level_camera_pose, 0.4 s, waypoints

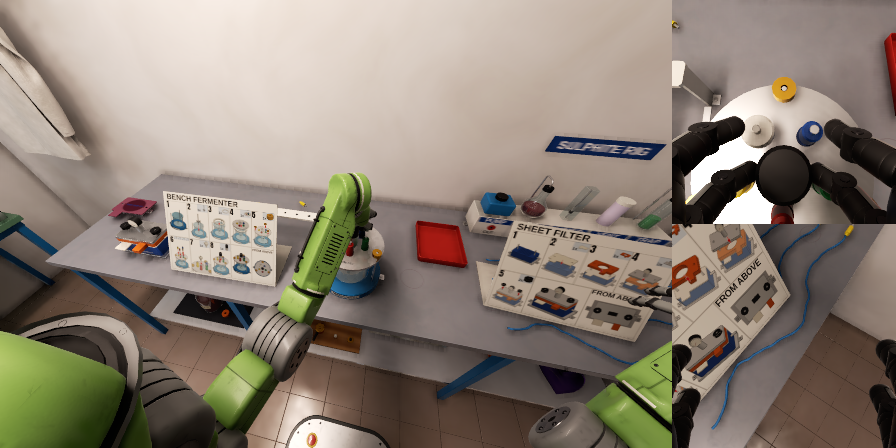R 679 456 173, 53 82 22, 39 0 -92, 126, tips 18 -74 147, 18 74 147, -18 74 147, -18 -74 147. L 54 496 512, 11 84 54, 98 0 -20, 56, tips 18 36 147, 18 -36 147, -18 -26 147, -18 26 147. Base. Camera 1575, 0 70 71, 100 0 0
R670614293553582522539500408126t500500500i500500500m500500500r500500500 L513624378511584554598500480056t500500500i500500500m500500500r500500500 B500500500

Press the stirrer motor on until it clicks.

Lm500491500r500509500
